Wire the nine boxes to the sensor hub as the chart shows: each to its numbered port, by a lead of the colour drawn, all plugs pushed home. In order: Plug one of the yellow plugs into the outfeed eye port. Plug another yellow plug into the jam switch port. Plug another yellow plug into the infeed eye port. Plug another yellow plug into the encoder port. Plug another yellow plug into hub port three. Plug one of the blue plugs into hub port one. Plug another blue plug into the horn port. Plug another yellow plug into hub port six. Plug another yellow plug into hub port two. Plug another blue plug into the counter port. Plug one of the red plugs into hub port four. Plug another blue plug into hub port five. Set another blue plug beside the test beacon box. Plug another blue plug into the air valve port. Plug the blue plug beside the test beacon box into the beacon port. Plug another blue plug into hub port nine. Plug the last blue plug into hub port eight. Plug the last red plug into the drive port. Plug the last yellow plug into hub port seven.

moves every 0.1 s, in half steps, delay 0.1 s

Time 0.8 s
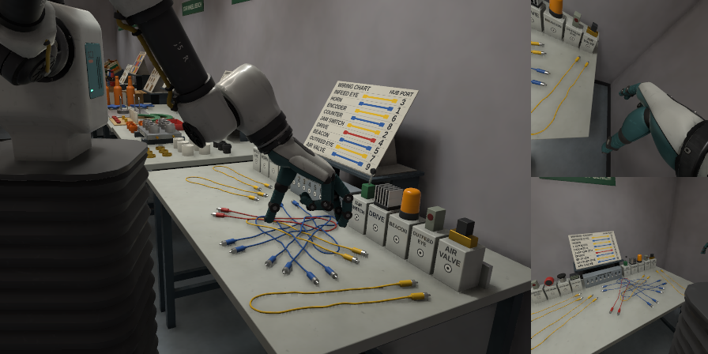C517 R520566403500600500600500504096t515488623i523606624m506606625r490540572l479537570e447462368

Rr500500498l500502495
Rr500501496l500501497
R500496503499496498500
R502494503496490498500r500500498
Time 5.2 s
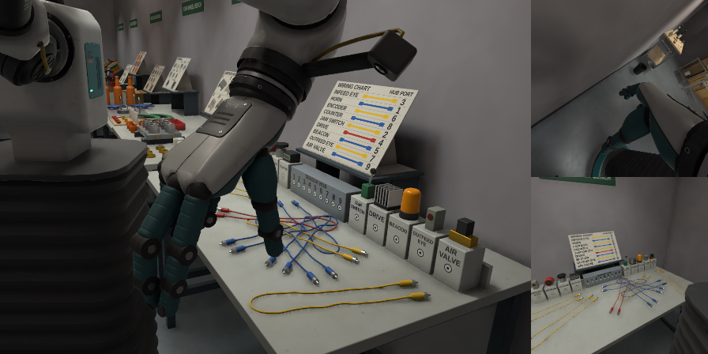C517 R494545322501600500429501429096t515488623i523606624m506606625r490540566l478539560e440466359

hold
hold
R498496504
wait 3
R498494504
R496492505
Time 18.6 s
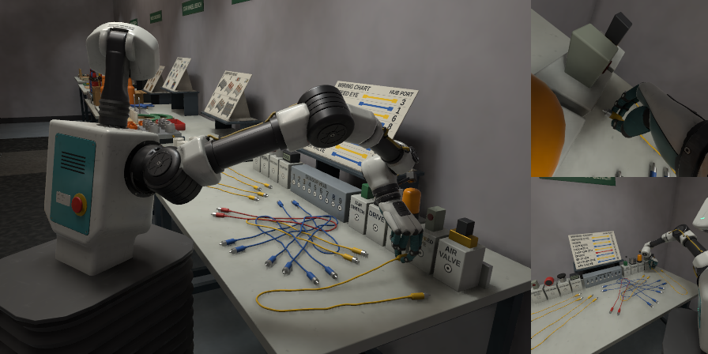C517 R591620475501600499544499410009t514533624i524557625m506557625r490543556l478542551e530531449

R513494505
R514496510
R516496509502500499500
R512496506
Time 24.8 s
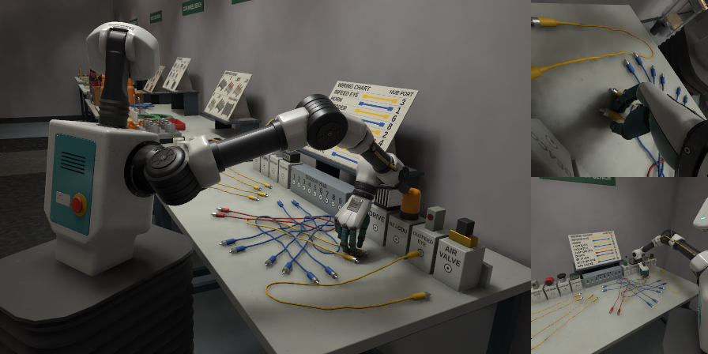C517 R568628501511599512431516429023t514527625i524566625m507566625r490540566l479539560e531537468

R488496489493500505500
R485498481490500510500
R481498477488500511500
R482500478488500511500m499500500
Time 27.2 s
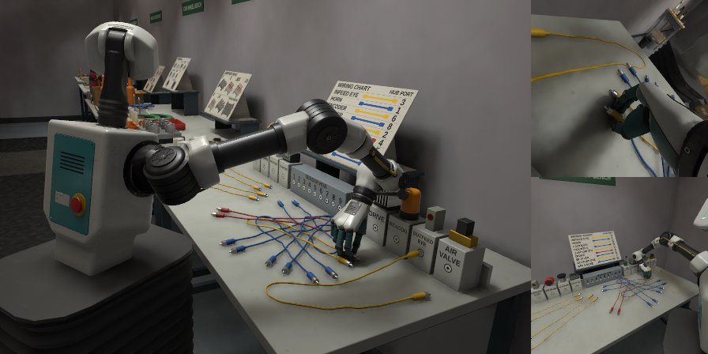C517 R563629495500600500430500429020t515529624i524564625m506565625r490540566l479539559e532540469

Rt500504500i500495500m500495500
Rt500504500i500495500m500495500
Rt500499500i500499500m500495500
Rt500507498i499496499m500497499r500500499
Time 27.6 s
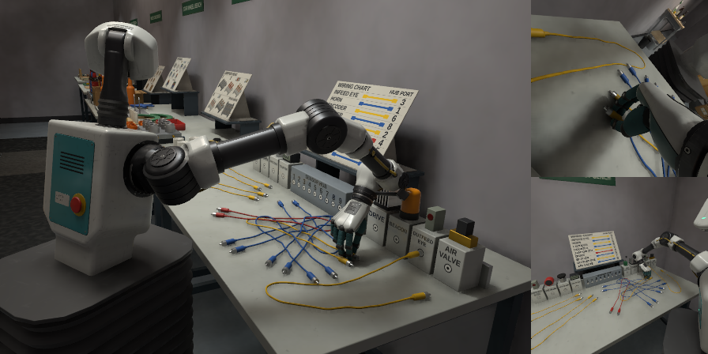C517 R563629495500600500430500429012t515532625i524560626m506559626r490540566l479539559e532540469

Rt501515495i498493497m499495496r500500497l500500498
Rt502523492i498489496m499492495
Rr500500497l501500497
R497500500m500491496r500500497
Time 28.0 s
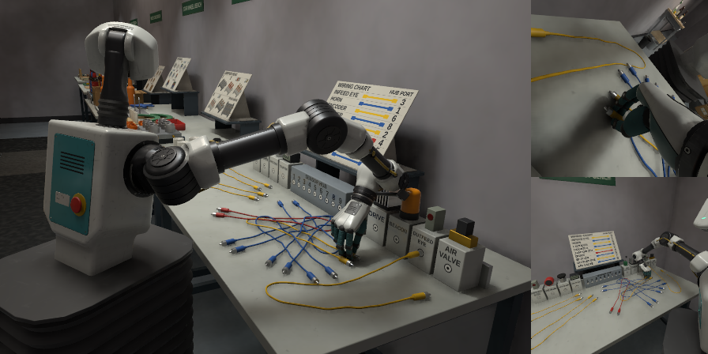C517 R563629495500600500430500429009t515534624i524559625m506558625r490540563l479539557e532540469

R497494500r500500497l501501498
R497482500r500500497l500500498
R497466500
R497452500r500500497l500500498
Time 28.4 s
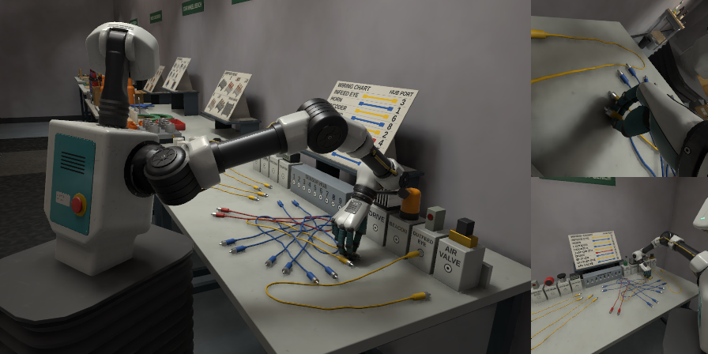C517 R563629495500600500430500429009t515534624i524559625m507558625r491540560l479540555e532539469

R496448498
R496452498500496500500
R495464493500488500500r499501499l500501498
R495476486500476500500
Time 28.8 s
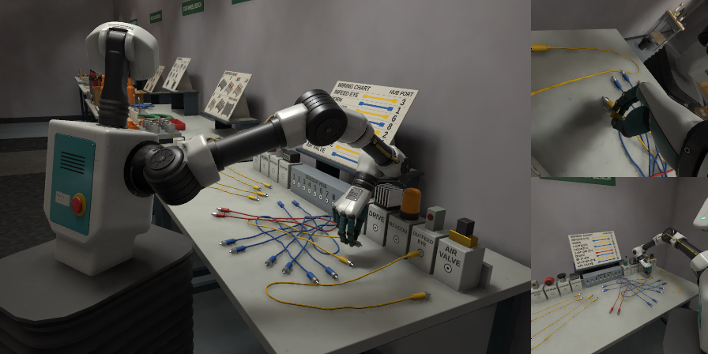C517 R563619495500600501431501427009t515534624i524559625m507558625r491540558l479540553e530534466

R493484476500456500500
R491488467500442500500r500502499l500501499
R491490462500436500500
R491490462497434500500
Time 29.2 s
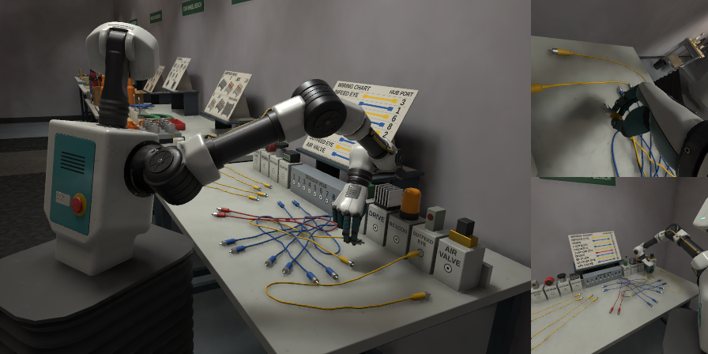C517 R562616490500600501458501409009t515534624i524559625m507558625r490542557l478541551e529529462

R491490462497434500500
R489490464500434500500
R489492464500434500500
R491492467500442500500
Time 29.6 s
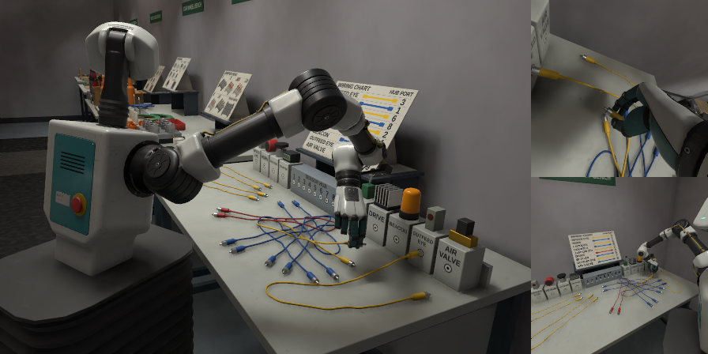C517 R561615482499600501504501400009t515534624i524559625m507558625r490542556l478542551e527524453

R494492477499458498500
R495494486499474498500
hold
hold
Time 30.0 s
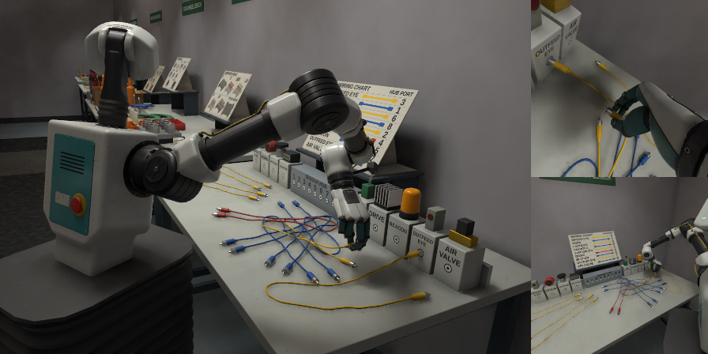C517 R560614478500600501531501405009t515534624i524559625m507558625r490542556l478542551e526523442

hold
hold
hold
R498496497
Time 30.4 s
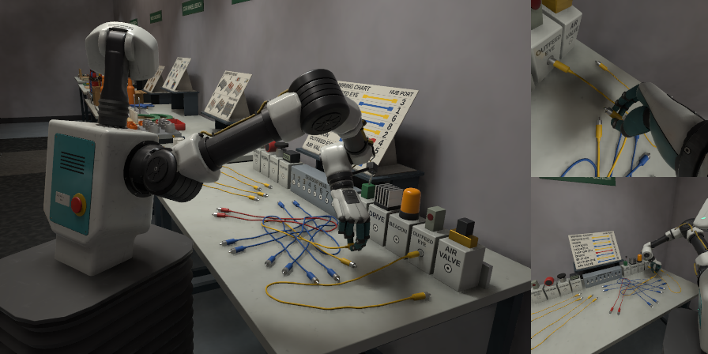C517 R560614478500600500530500405009t515534624i524559625m507558625r490542556l478542551e526524441

hold
hold
hold
hold
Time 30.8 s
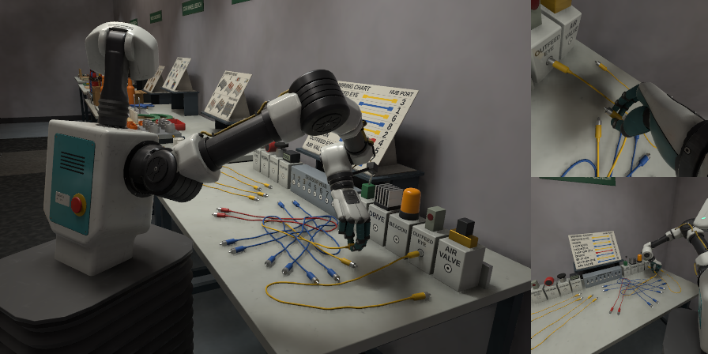C517 R560614478500600500530500405009t515534624i524559625m507558625r490542556l478542551e526524441

hold
hold
hold
hold
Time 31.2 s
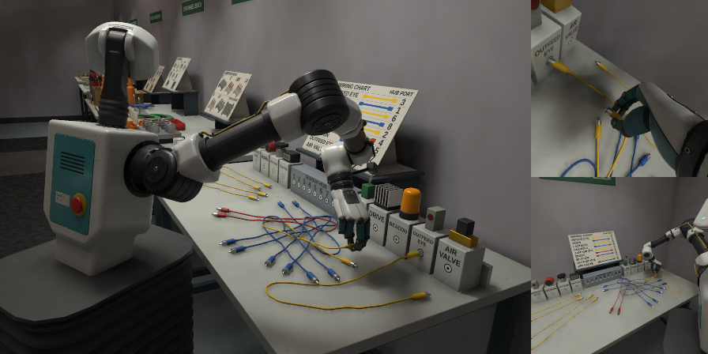C517 R560614478500600500530500405009t515534624i524559625m507558625r490542556l478542551e526524441

hold
hold
hold
hold
hold
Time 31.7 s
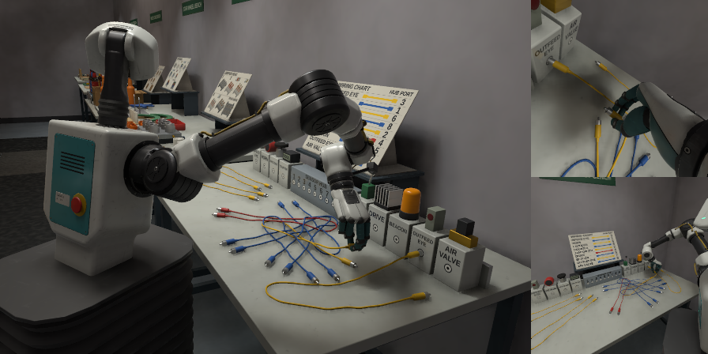C517 R560614478500600500530500405009t515534624i524559625m507558625r490542556l478542551e526524441

hold
hold
hold
hold
B501501501
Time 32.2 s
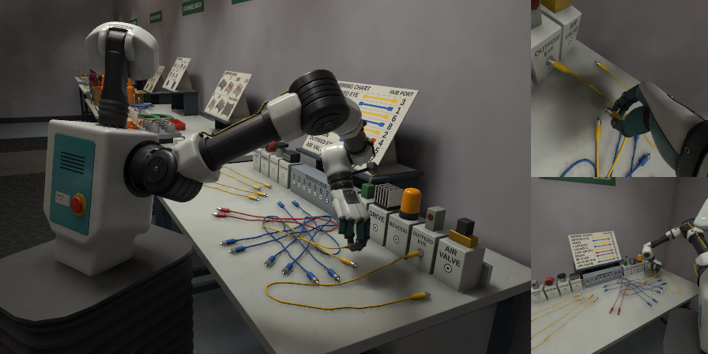C517 R560614478500600500530500405009t515534624i524559625m507558625r490542556l478542551e526524441

B506507509
B515518522
B524530534
B530537541
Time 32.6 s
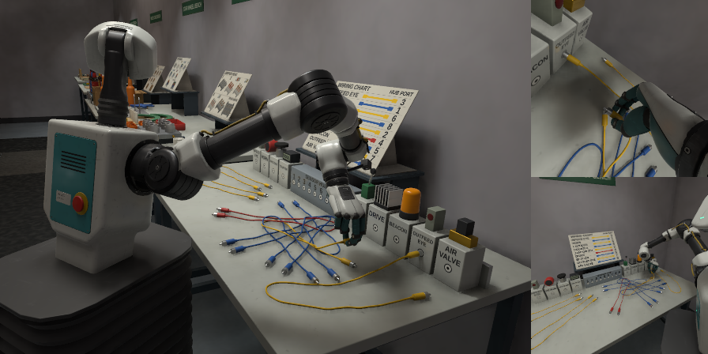C517 R558615489500600501534501406009t515534624i524559625m507558625r490542556l478542551e525524449

Rt503521492r500501499 B530537542
B525530535
B515517521
hold
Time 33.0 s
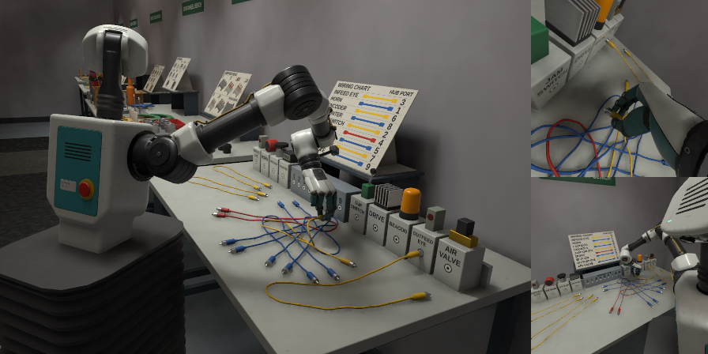C517 R547614524500600499544499410009t515534624i524559625m507558625r490543556l478542551e520524481

hold
hold
hold
hold
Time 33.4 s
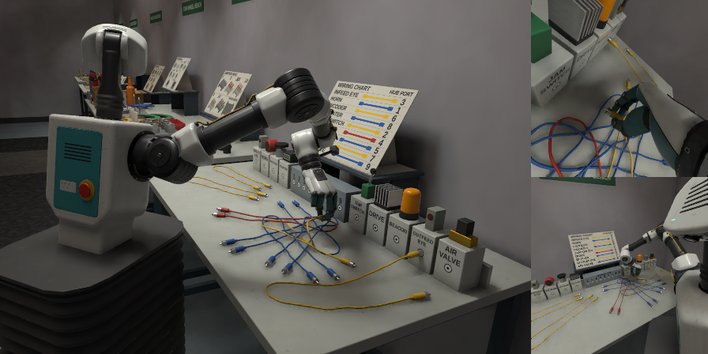C517 R547615524499600501545501411009t515534624i524559625m507558625r490543556l478542551e519524483

hold
hold
hold
hold
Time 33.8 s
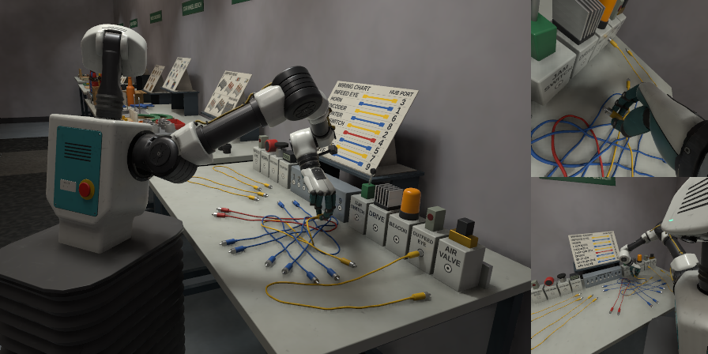C517 R547614526500600500545500411009t515534624i524559625m507558625r490543556l478542551e519524484

hold
hold
hold
hold
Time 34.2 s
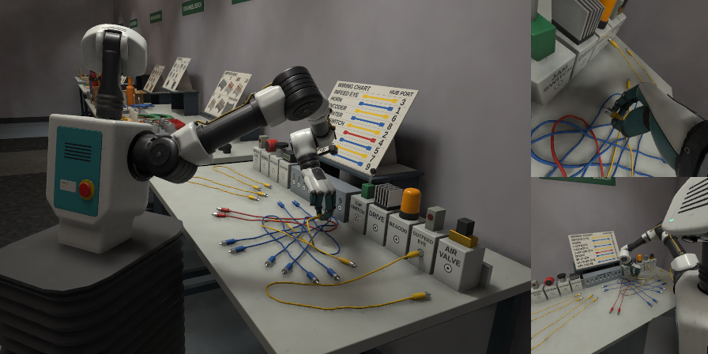C517 R547614525500600500545500411009t515534624i524559625m507558625r490543556l478542551e519524484

hold
hold
hold
Rt504521492i498491497
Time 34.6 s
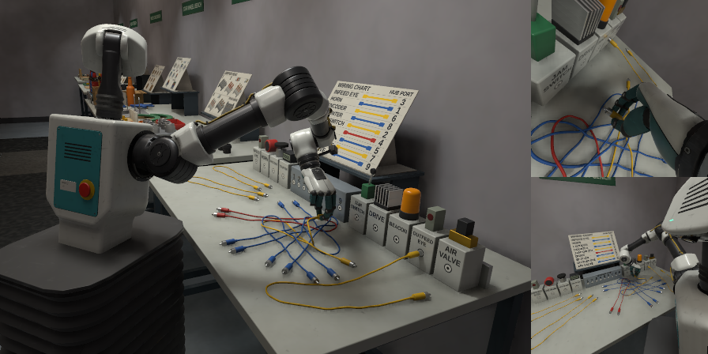C517 R547614525500600500545500411009t515534624i524559625m507558625r490543556l478542551e519524484

hold
hold
hold
hold
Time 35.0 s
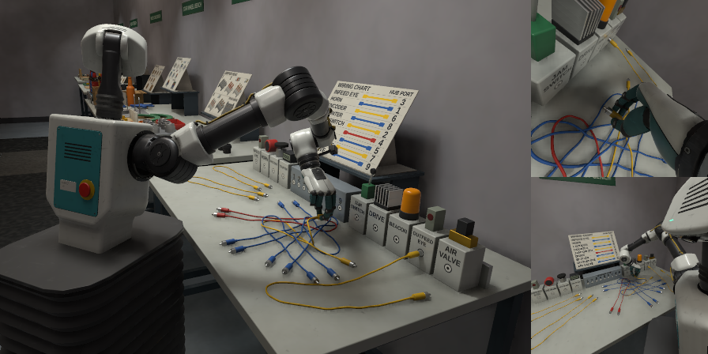C517 R547614525500600500545500411009t516534624i524559625m507558625r490543556l478542551e519524484

hold
hold
hold
hold
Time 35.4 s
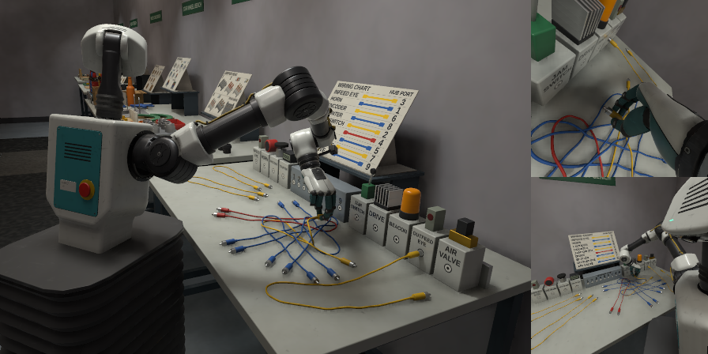C517 R547614525500600500545500411009t516534624i524559625m507558625r490543556l478542551e519524484

hold
hold
hold
hold
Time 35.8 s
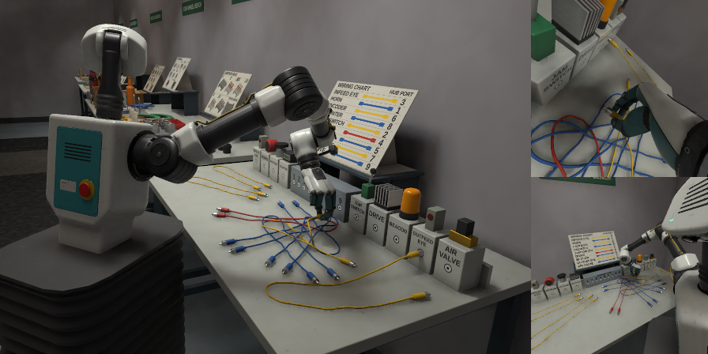C517 R547614525500600500545500411009t516534624i524559625m507558625r490543556l478542551e519524484

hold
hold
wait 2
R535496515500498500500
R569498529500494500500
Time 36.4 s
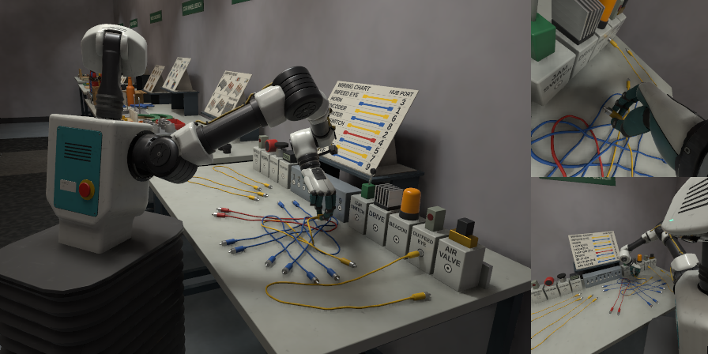C517 R547614525500600500545500411009t516534624i524559625m507558625r490543556l478542551e519524484

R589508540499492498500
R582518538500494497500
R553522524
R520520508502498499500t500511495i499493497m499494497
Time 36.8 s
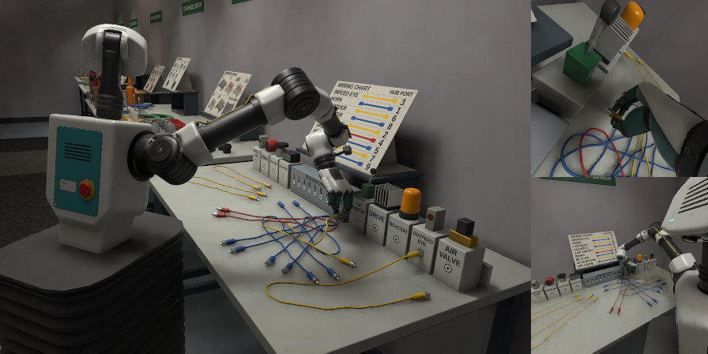C517 R563617533500600500549500413000t517543621i523555624m506554623r490543556l478542551e519525496

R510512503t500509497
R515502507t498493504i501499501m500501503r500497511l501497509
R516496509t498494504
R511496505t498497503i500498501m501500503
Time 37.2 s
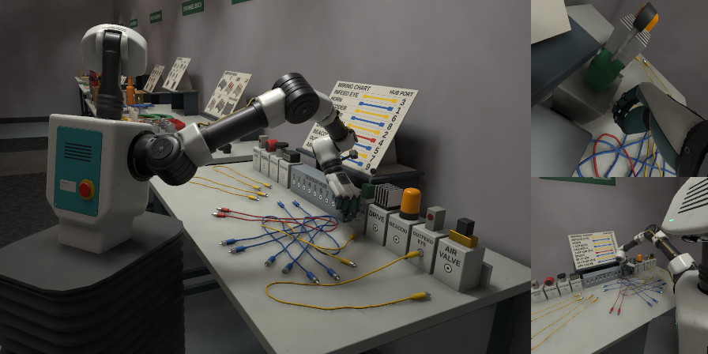C517 R567620535500600500549500413000t517545622i523555624m506551623r490542558l479541553e519528500

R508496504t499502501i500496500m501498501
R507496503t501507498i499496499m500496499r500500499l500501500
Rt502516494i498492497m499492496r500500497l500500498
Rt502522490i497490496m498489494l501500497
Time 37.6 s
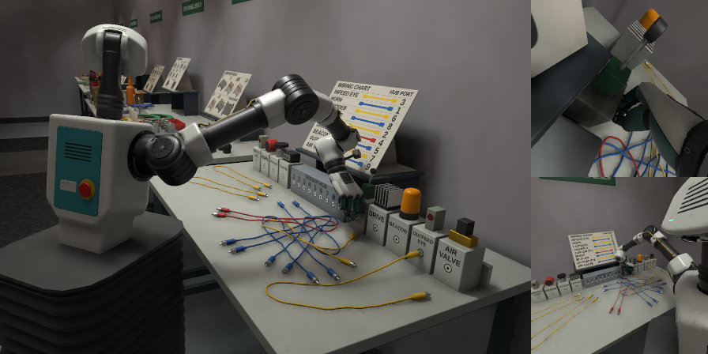C517 R570620536500600500549500413000t515542625i524552625m507551626r490540566l479539559e519529502

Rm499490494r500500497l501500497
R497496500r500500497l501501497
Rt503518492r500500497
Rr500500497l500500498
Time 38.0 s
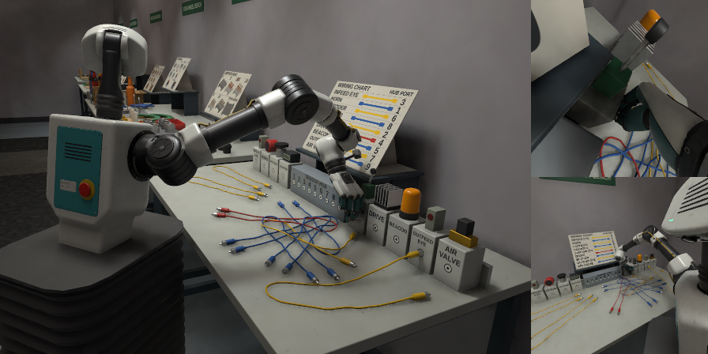C517 R570620536500600500549500413000t516545623i523552625m507549624r490540562l479539556e519529502

R499492498t501515493i498492496m498494496r500500499
R499486498t500503498i500501499m499502499r500500502l500500502
R497472500t499488500i501513501m500513500r500500504l500499503
R496456498t499483501i501513501m500515501l500500505
